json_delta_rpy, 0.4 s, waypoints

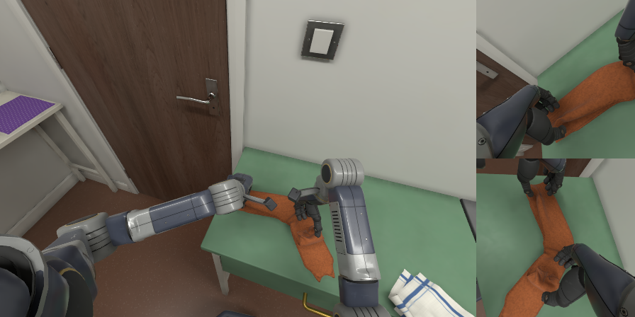R 430 -135 847, -42 -24 -87, 76 44 -49, 67, tips 15 6 125, 21 89 125, 4 87 125, -12 87 122, -27 87 110. L 491 68 832, 7 0 -100, -99 8 -7, 37, tips 15 -21 124, 21 -73 126, 4 -73 126, -12 -73 122, -28 -75 109. Base. Camera 111 15 1455, 65 13 -75, 19 -98 0

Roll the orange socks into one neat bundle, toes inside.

{"right": {"position": {"x": -25.1, "y": -14.3, "z": 23.9}, "rotation": {"roll": 9.6, "pitch": -16.5, "yaw": -1.7}, "thumb": {"thumb_x": 0.1, "thumb_y": 0.3, "thumb_z": 0.1}, "index": {"index_x": -0.1, "index_y": 0.3, "index_z": -0.1}, "middle": {"middle_x": 0.0, "middle_y": 0.2, "middle_z": -0.1}, "ring": {"ring_x": -0.1, "ring_y": -0.2, "ring_z": 0.0}, "little": {"little_x": -0.7, "little_y": 3.3, "little_z": -1.4}}, "left": {"position": {"x": -2.7, "y": 11.6, "z": 38.3}, "rotation": {"roll": 0.1, "pitch": 0.0, "yaw": -0.3}, "thumb": {"thumb_x": 0.1, "thumb_y": 0.6, "thumb_z": 0.0}, "index": {"index_x": 0.0, "index_y": -0.5, "index_z": 0.0}, "middle": {"middle_x": 0.1, "middle_y": -0.3, "middle_z": -0.2}, "ring": {"ring_x": 0.0, "ring_y": -0.3, "ring_z": 0.5}, "little": {"little_x": 0.0, "little_y": 0.0, "little_z": -0.1}}, "base": {"forward": 0.1, "left": 0.3, "turn_left": 0.0}}
